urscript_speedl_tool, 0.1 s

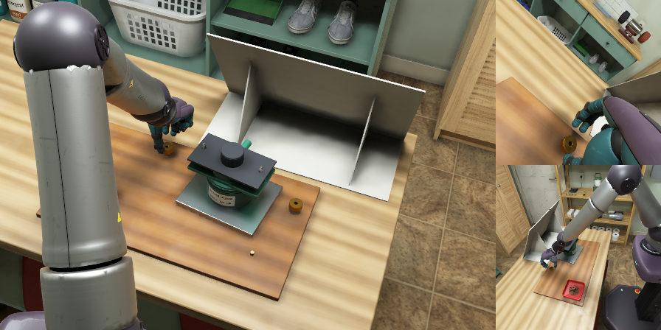R -116 901 897, 0 100 0, 23 0 97, 40, tips 15 20 124, 23 74 125, 6 75 126, -10 40 66, -21 39 60. Base. Camera 1836, 4 73 68, 100 -6 0

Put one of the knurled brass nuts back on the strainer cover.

speedl(in_tool([0.000, -0.001, 0.039, 0.00, 0.00, 0.00]), a=5)
rq_move(168)
set_thumb([-0.001, 0.052, 0.000])
set_index([0.000, -0.042, 0.000])
set_middle([0.000, -0.054, 0.000])
set_ring([0.000, 0.000, 0.000])
set_little([0.000, 0.000, 0.000])
set_base([0.000, 0.000, 0.00])
